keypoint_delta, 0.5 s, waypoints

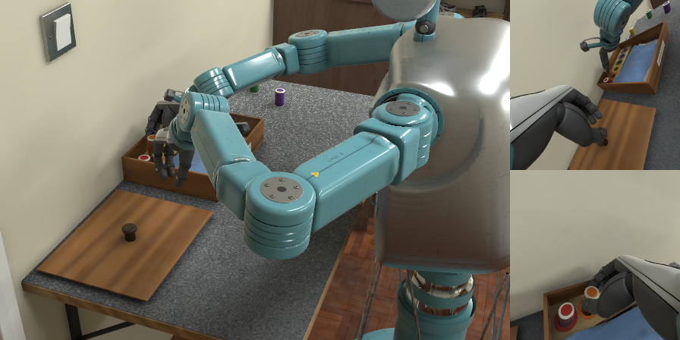R -227 766 1365, -48 86 -19, -39 -2 92, 21, tips 16 28 124, 21 64 125, 4 64 125. L -149 692 1088, -10 99 4, 61 9 -79, 18, tips 15 -31 124, 21 -64 125, 4 -64 125. Base. Camera 845, 1 53 85, 100 -1 0

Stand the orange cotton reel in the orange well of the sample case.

R502510498494500513506500487t500513497i499494499m500494498 L500499500503501496498500504t500501500i500500500 B500500500
